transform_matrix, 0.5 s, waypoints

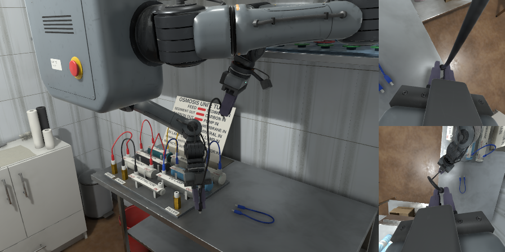R 331 -139 1330, -10 32 -94, 96 27 0, 12. L 294 -56 959, -35 -42 -84, -80 59 4, 12. Base. Camera -397 -657 1615, 69 64 -35, 67 -74 -3
right matrix: -0.255 0.962 -0.095 0.331 0.906 0.272 0.323 -0.139 0.337 -0.004 -0.941 1.330; gripper: 0.012
left matrix: -0.478 -0.805 -0.352 0.294 -0.690 0.592 -0.417 -0.056 0.544 0.043 -0.838 0.959; gripper: 0.012
base: 0.000 0.000 0.000

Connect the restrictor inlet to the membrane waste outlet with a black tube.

right matrix: -0.199 0.977 -0.076 0.317 0.898 0.213 0.384 -0.071 0.391 0.009 -0.920 1.292; gripper: 0.000
left matrix: -0.424 -0.850 -0.311 0.332 -0.719 0.525 -0.456 -0.006 0.551 0.031 -0.834 1.049; gripper: 0.000
